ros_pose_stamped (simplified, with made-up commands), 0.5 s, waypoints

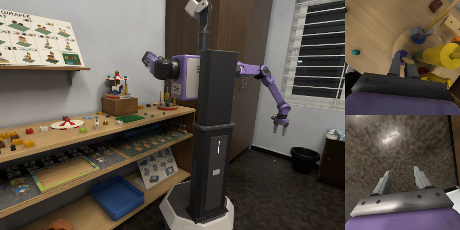R -15 -729 652, 0 0 -100, 100 7 0, 60. L 494 25 850, 28 38 -88, 81 -59 0, 16. Base. Camera -897 618 1120, 88 -40 -24, -41 -91 3
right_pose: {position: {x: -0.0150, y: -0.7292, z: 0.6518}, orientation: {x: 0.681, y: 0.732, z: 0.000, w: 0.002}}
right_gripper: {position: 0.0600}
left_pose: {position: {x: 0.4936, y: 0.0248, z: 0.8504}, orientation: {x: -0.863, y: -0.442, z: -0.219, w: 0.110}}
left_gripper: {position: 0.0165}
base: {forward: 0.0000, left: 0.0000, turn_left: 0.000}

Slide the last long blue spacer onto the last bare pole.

right_pose: {position: {x: -0.0150, y: -0.7290, z: 0.6518}, orientation: {x: 0.681, y: 0.732, z: 0.000, w: 0.002}}
left_pose: {position: {x: 0.4936, y: 0.0246, z: 0.8410}, orientation: {x: -0.863, y: -0.442, z: -0.219, w: 0.109}}
left_gripper: {position: 0.0305}
